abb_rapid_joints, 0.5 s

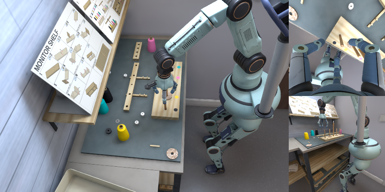R joints -24 12 105 -3 56 115, 407 180 1059, 0 1 -100, 0 -100 -1, 70, tips 0 -43 147, 38 21 146, -37 21 147. Torso joints 283. Base. Camera 390 951 2053, 9 -61 -79, -100 -6 -8
MoveAbsJ [-23.8,12.1,104.8,-3.1,56.4,115.2], vmax, fine, tool0;
g_MoveTo 70.2;
Set_thumb [0.0,-43.2,146.9];
Set_index [37.7,21.4,146.4];
Set_middle [-37.0,21.3,146.6];
Set_torso [283.0];
Set_base [0.0,0.0,0.0];

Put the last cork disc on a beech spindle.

MoveAbsJ [-23.8,12.1,104.8,-3.2,56.4,115.2], vmax, fine, tool0;
g_MoveTo 70.4;
Set_thumb [0.0,-43.6,146.3];
Set_index [37.9,22.0,146.5];
Set_middle [-37.4,21.8,146.9];
Set_base [6.7,81.5,-0.1];
